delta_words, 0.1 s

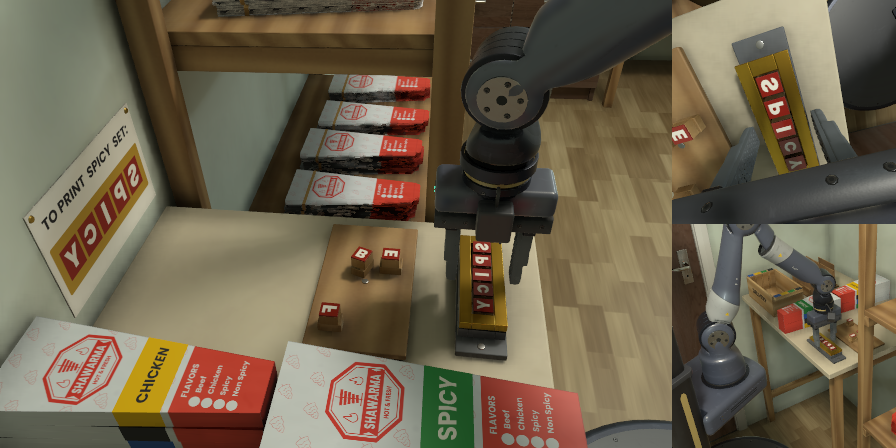R 133 457 458, 0 100 0, 99 0 -16, 56. Base. Camera 500, -4 64 76, 100 6 0

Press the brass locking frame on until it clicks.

R up 2 tipaway 0 close 26 B500500500
